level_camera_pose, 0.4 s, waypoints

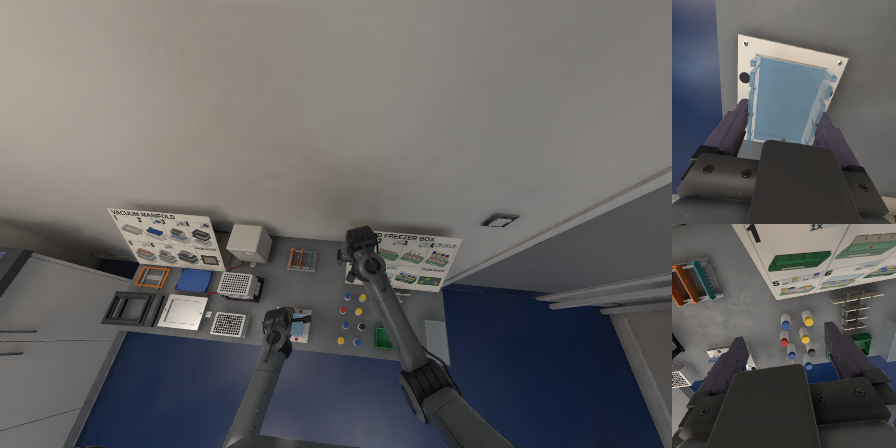R 67 775 234, 0 100 0, 100 0 -9, 94. L -188 987 44, 0 100 0, 9 0 100, 80. Base. Camera 1039, 0 89 45, 100 0 0
R517694308500600500600500491094 L453747261500600500509500600080 B500500500

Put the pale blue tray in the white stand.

R517694309 L454748261500600500509500600070
